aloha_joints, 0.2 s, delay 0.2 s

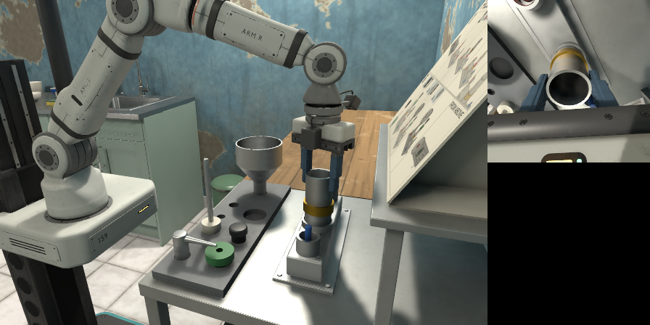R joints -6 36 77 0 67 -59, 676 66 151, 0 0 -100, 91 -43 0, 53. Torso joints 470. Camera 774 -539 417, -37 86 -35, 92 38 -4
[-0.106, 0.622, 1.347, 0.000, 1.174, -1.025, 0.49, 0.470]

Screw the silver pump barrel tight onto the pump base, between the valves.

[-0.105, 0.620, 1.352, 0.001, 1.170, -0.259, 0.39, 0.470]
